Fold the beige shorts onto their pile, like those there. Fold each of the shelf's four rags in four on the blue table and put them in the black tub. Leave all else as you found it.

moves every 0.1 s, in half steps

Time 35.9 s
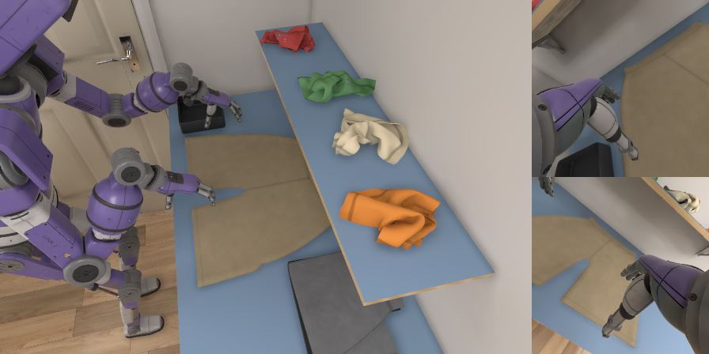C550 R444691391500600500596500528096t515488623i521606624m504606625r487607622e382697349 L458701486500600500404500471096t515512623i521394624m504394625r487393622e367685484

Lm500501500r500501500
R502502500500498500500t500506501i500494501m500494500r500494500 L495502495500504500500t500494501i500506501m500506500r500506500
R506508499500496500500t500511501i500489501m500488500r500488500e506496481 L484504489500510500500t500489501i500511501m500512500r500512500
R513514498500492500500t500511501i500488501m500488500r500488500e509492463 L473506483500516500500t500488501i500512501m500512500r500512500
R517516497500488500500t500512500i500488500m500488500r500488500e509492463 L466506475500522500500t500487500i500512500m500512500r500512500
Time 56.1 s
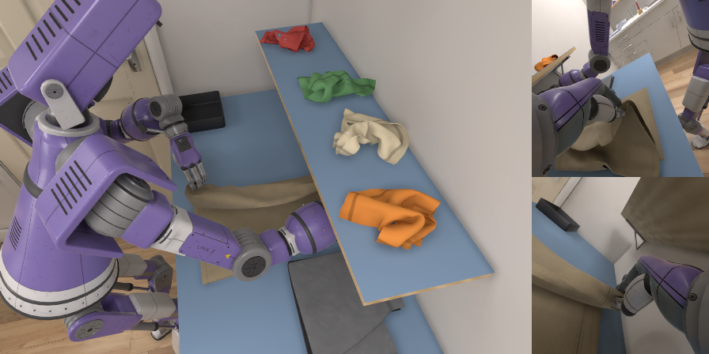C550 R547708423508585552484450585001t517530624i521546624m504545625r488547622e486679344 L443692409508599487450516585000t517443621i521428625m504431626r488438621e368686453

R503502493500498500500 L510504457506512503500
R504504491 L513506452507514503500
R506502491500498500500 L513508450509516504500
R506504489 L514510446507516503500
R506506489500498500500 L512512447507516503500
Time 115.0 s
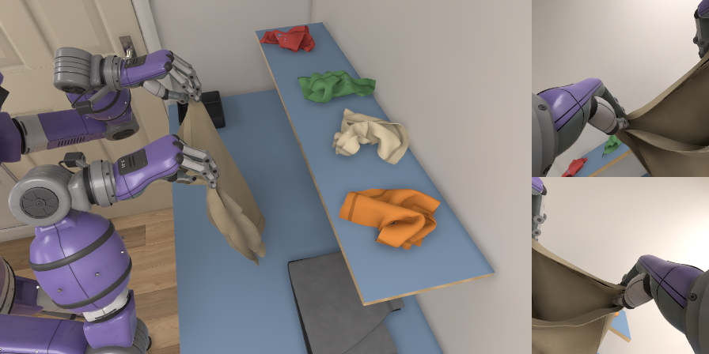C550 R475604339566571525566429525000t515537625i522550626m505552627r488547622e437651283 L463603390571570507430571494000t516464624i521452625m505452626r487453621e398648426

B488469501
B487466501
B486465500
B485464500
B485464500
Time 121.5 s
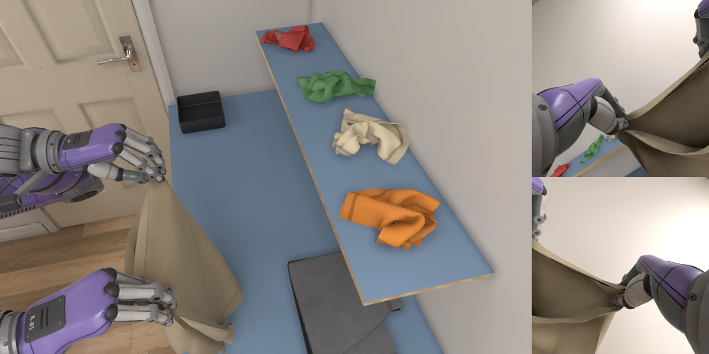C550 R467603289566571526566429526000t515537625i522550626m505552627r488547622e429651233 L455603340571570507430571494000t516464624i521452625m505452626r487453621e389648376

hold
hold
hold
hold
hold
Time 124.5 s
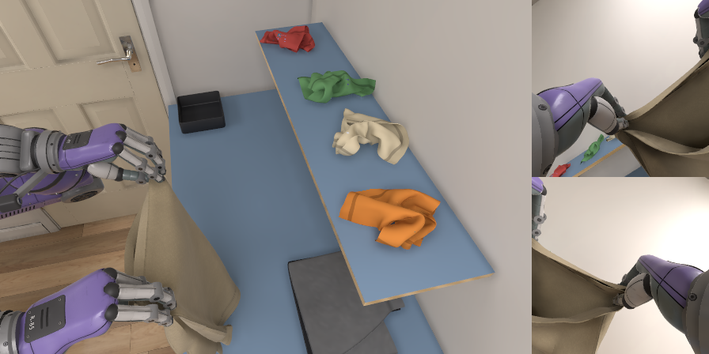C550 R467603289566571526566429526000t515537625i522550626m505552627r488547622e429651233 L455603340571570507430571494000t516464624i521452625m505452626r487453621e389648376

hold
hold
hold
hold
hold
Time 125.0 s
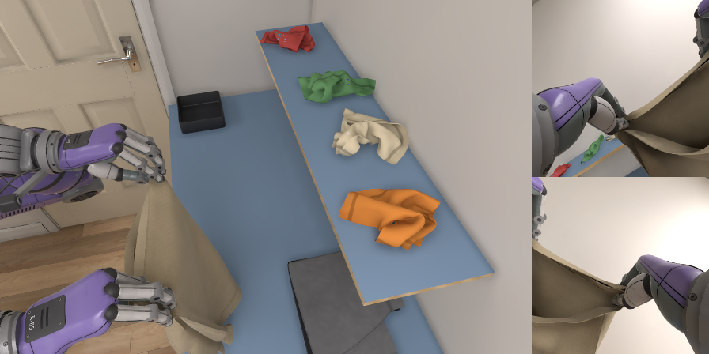C550 R467603289566571526566429526000t515537625i522550626m505552627r488547622e429651233 L455603340571570507430571494000t516464624i521452625m505452626r487453621e389648376

hold
hold
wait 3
R498500500 L498500500
R492502499 L492502499
R482506497500500502500 L482506497500500502500
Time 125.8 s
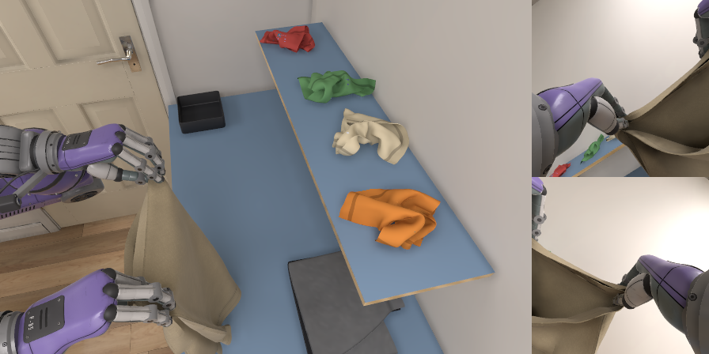C550 R467604289566571526566429526000t515537625i522550626m505552627r488547622e429651233 L455604339571570507430571494000t516464624i521452625m505452626r487453621e389648376

R475510493497500504500 L475510493499500504500
R469516492497500506500 L469516492499500506500
R465522491497500507500 L467522494499500508500
R467528492497500507500 L467528494499500508500
R472532495497500507500 L471534493499500508500
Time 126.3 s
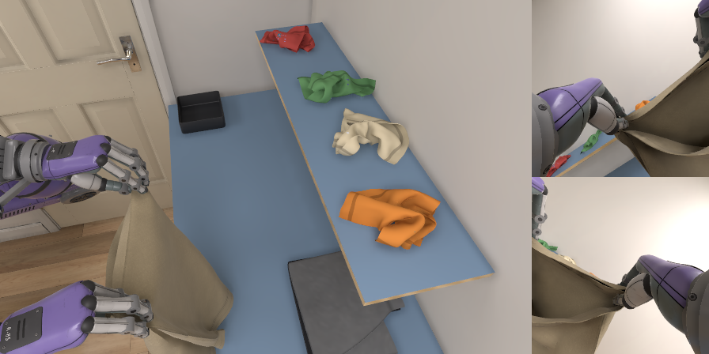C550 R458609287562574524569433527000t515537625i522550626m505552627r488547622e428653233 L447609338567574506426567493000t516464624i521452625m505452626r487453621e387650377

R482536497 L483536495500500508500
R504534501499500504500 L504534501
R526528505 L525528507500498502500
R539520509500502500500 L539520509
R543518510500502500500 L543518510
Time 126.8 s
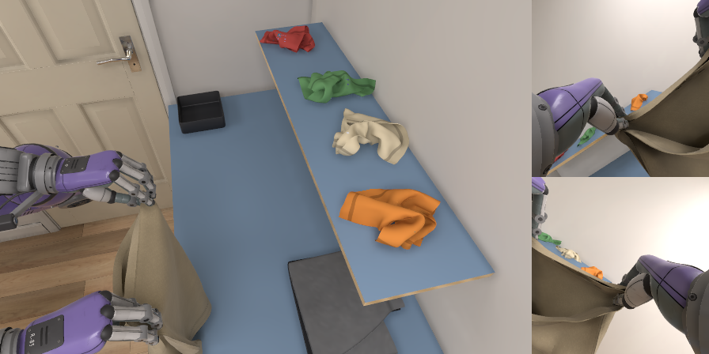C550 R461617288560576523571436527000t515537625i522550626m505552627r488547622e425660231 L449617338564577506424564492000t516464624i521452625m505452626r487453621e384655377

R541518510 L541516510
R539518509 L539516509500498498500
R539520509500502500500 L539522509
R537524507 L537526509
R535528509 L535528509
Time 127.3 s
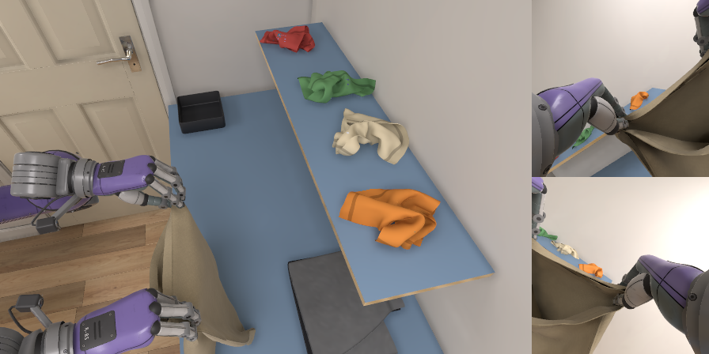C550 R472623290560577522572436527000t515537625i522550626m505552627r488547622e423663229 L460623341564577507424564491000t516464624i521452625m505452626r487453621e382659376

R535528509500500498500 L535528509
R535530509 L535528509500498500500
R533530506 L533530508
R533530506e492510490 L533532508
R531532508500502500500e493508493 L531532508
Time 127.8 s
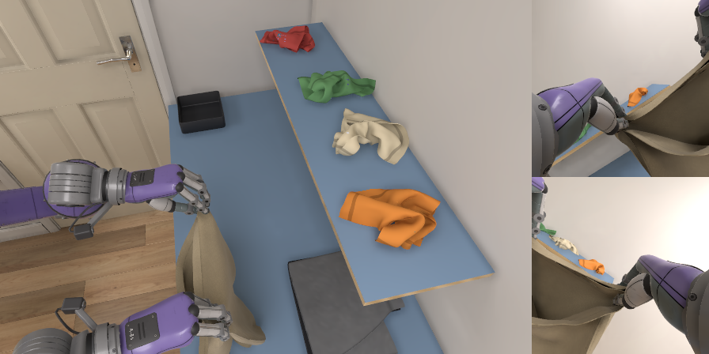C550 R482632292560577522572436526000t515537625i522550626m505552627r488547622e420667228 L470632343564577507424564491000t516464624i521452625m505452626r487453621e381663374

R529532507 L529532507
R529534507 L529534507
R528532505 L528532505
R526530505 L526530505500498500500
R520524504 L520524504
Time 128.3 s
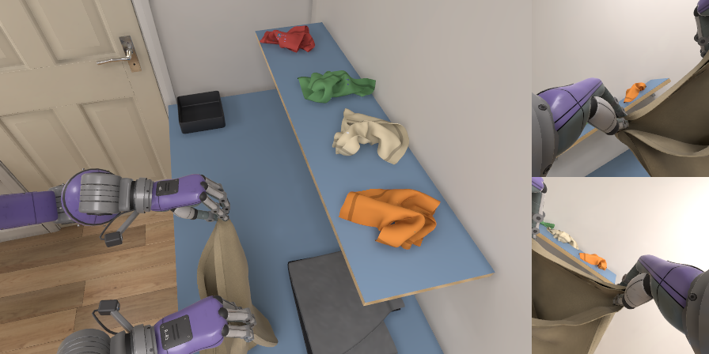C550 R490640294560577521572436526000t515537625i522550626m505552627r488547622e418669227 L478641345564577508424564490000t516464624i521452625m505452626r487453621e380667372

R512518502 L512518502
R506510501 L506510503
hold
hold
hold
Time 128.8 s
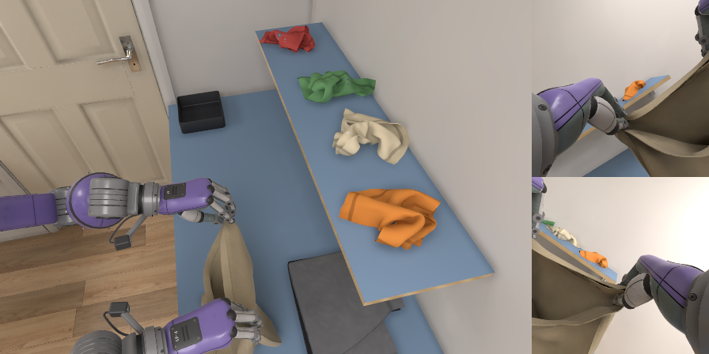C550 R492643295560577521572436526000t515537625i522550626m505552627r488547622e417670227 L480643345564577508424564490000t516464624i521452625m505452626r487453621e379668371

hold
hold
hold
hold
hold
R506506501 L506506501
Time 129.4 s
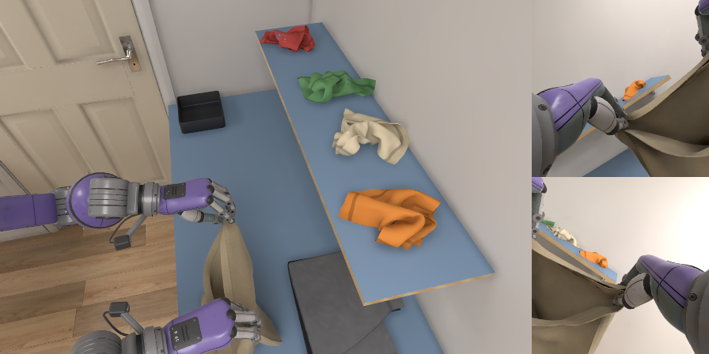C550 R492643295560577521572436526000t515537625i522550626m505552627r488547622e417670227 L480643345564577508424564490000t516464624i521452625m505452626r487453621e379668371

R514514503500502500500 L513514505e500498502
R521524506 L523524506
R527530509 L529530509500498500500
R531534508500502502500 L531536508500498502500
R533536508 L533536508
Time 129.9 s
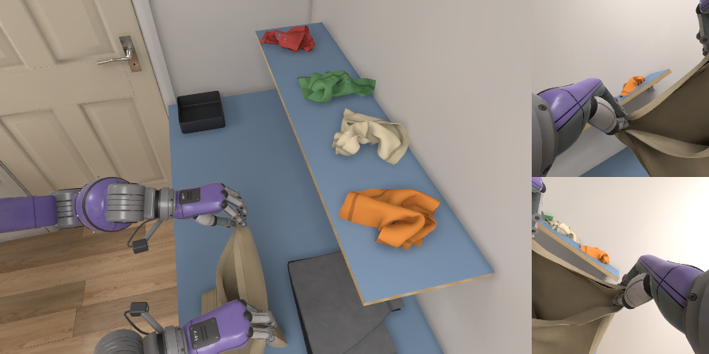C550 R498650296560577520573437525000t515537625i522550626m505552627r488547622e417671229 L486650347563577508423563489000t516464624i521452625m505452626r487453621e380668370

R535536509 L535536511
R535538509 L535538511500498500500
R535536511500502502500 L533536508500498502500
R535538511 L535538509
R535536511 L535536511500498500500
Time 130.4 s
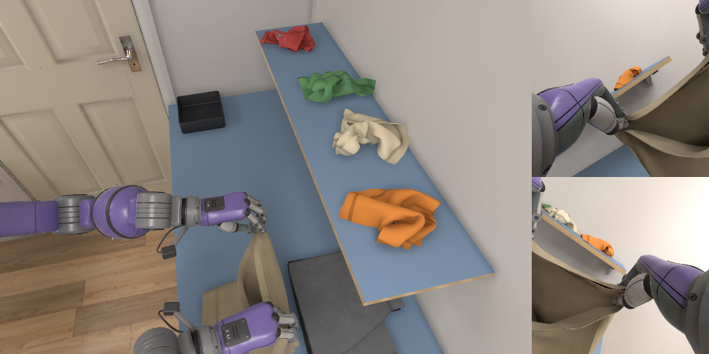C550 R507660299559578520574438524000t515537625i522550626m505552627r488547622e417671232 L496660350562578509423562488000t516464624i521452625m505452626r487453621e382669366

R533536508500502500500e506494509 L533536510500498500500
R531534508e511486504 L531534510
R529532507e514484501 L529532507500498502500
R523524506500500500500e509486504 L523524506
R516518503e507494507 L517518505
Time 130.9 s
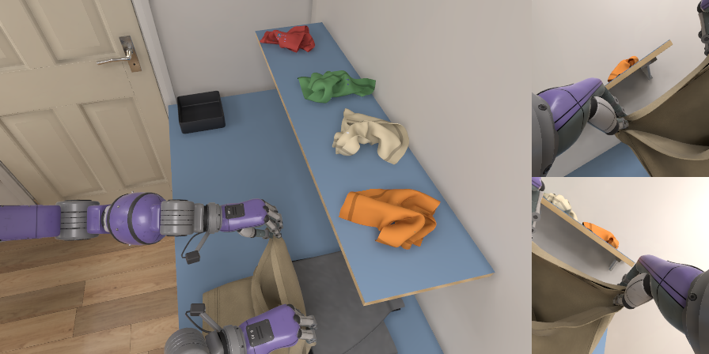C550 R516669301559579519575438524000t515537625i522550626m505552627r488547622e419668234 L504669352561579510422561487000t516464624i521452625m505452626r487453621e386669362

R507508503500500500500 L507508503
hold
hold
hold
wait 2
R498500500 L498498500
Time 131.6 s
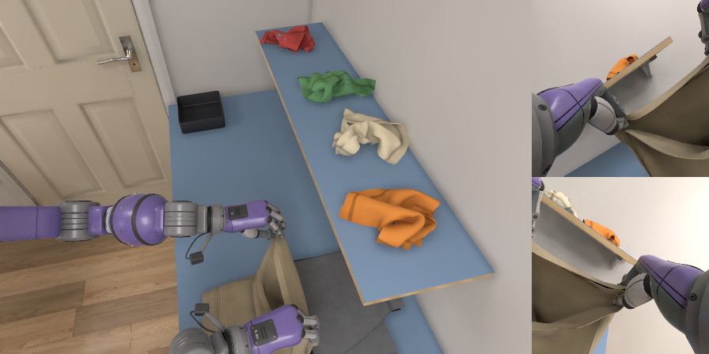C550 R517670302559579519575438524000t515537625i522550626m505552627r488547622e419668235 L505670352561579510422562487000t516464624i521452625m505452626r487453621e386669361

R496498499 L496498499 B502500500
R493498497 L494500499 B503500500
R493502497 L494502499 B504499500
R492502499 L490500498 B505499500
R488498498 L488498498 B506500500
